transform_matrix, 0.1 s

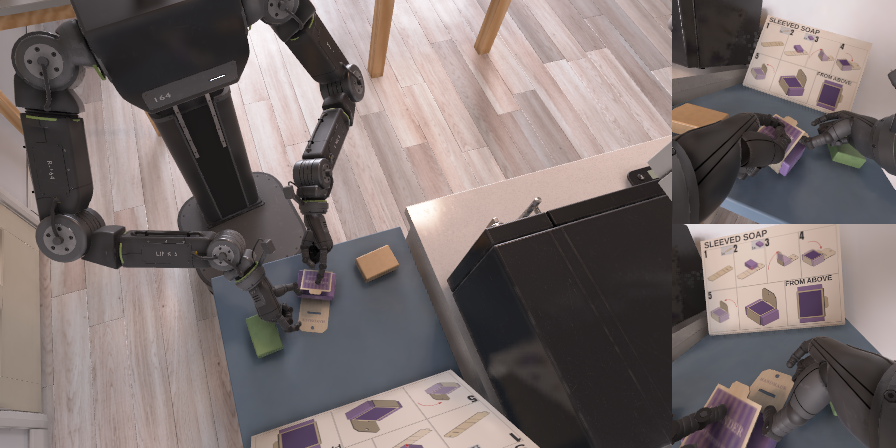R 579 7 895, 32 67 -67, 90 -43 0, 37, tips 13 4 97, 13 70 95, 6 37 63, -9 33 55, -18 32 50. L 494 52 902, 30 -76 -57, -93 -37 0, 0, tips 28 -66 79, 25 -94 101, 4 -34 54, -9 -32 49, -19 -32 46. Base. Camera 824 -62 1808, -38 23 -90, 47 88 2
right matrix: 0.290 0.903 0.317 0.579 0.603 -0.430 0.671 0.007 0.743 -0.004 -0.670 0.895; gripper: 0.037; thumb: 0.013 0.004 0.097; index: 0.013 0.070 0.095; middle: 0.006 0.037 0.063; ring: -0.009 0.033 0.055; little: -0.018 0.032 0.050
left matrix: 0.208 -0.930 0.304 0.494 -0.529 -0.368 -0.765 0.052 0.823 -0.001 -0.568 0.902; gripper: 0.000; thumb: 0.028 -0.066 0.079; index: 0.025 -0.094 0.101; middle: 0.004 -0.034 0.054; ring: -0.009 -0.032 0.049; little: -0.019 -0.032 0.046
base: 0.000 0.000 0.000

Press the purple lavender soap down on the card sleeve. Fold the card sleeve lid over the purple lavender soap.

right matrix: 0.293 0.903 0.314 0.569 0.610 -0.430 0.666 -0.011 0.736 -0.003 -0.677 0.903; gripper: 0.022; thumb: 0.014 0.016 0.090; index: 0.014 0.061 0.091
left matrix: 0.209 -0.929 0.304 0.492 -0.529 -0.369 -0.764 0.052 0.822 -0.001 -0.569 0.894; thumb: 0.028 -0.066 0.080; index: 0.024 -0.092 0.102
